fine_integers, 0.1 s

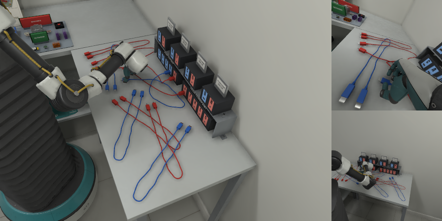R 412 -340 18, -11 25 -96, 85 53 4, 11, tips 18 28 106, 17 65 108, 6 44 73, -10 40 63, -22 40 57. Base. Camera -321 -912 825, 60 28 -75, 48 -88 6
41172,-33968,1768,-14070,-25428,-2461,1134,1793,2820,10629,1734,6550,10816,636,4358,7253,-1006,4030,6339,-2207,3999,5681,0,0,0

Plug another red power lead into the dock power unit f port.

41243,-35285,5026,-15438,-24490,-2771,932,1793,3020,10629,1834,6350,10716,635,4340,7418,-1010,3992,6621,-2107,3899,5981,6,-3,1
